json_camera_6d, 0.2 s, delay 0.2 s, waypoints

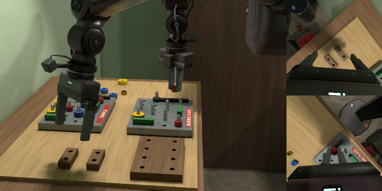R 104 -29 1415, -1 94 33, 69 24 -68, 21. L -167 74 1016, -18 97 18, -62 -25 74, 110. Base. Camera 523, 0 -94 -33
{"right": {"position": [0.104, -0.029, 1.415], "rotation": [0.720, -0.225, 0.657, 0.694, 0.242, -0.678], "gripper": 0.021}, "left": {"position": [-0.167, 0.074, 1.016], "rotation": [-0.763, -0.026, -0.646, -0.620, -0.255, 0.742], "gripper": 0.110}, "base": [0.000, 0.000, 0.000]}

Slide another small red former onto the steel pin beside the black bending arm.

{"right": {"position": [0.115, -0.027, 1.378], "rotation": [0.624, -0.255, 0.739, 0.782, 0.211, -0.587], "gripper": 0.000}, "left": {"position": [-0.167, 0.074, 1.017], "rotation": [-0.762, -0.030, -0.647, -0.620, -0.254, 0.742], "gripper": 0.110}, "base": [0.000, -0.001, 0.000]}
